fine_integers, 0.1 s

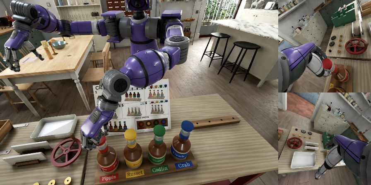R 516 -395 410, 0 0 -100, 100 -6 0, 96, tips 15 -12 123, 21 106 124, 4 106 125, -13 107 122. L 686 37 243, 1 1 -100, -90 43 0, 43, tips 17 -17 125, 24 -75 125, 5 -74 125, -10 -43 56. Base. Camera 871 262 643, -74 -26 -62, -30 95 -4
51627,-39507,40955,22816,21575,-46,9600,1497,-1204,12306,2111,10565,12424,397,10634,12532,-1253,10670,12162,68587,3685,24318,-16635,26496,112,4300,1665,-1657,12471,2443,-7474,12529,486,-7439,12539,-989,-4277,5554,0,0,0

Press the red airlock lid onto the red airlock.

51631,-39517,40928,22817,21575,-45,9600,1492,-1200,12307,2112,10562,12425,393,10631,12533,-1256,10666,12164,68526,3707,25327,-16635,26501,119,5857,1564,-1025,12422,2445,-8143,12528,536,-8112,12537,-989,-4166,6120,-4,1,0
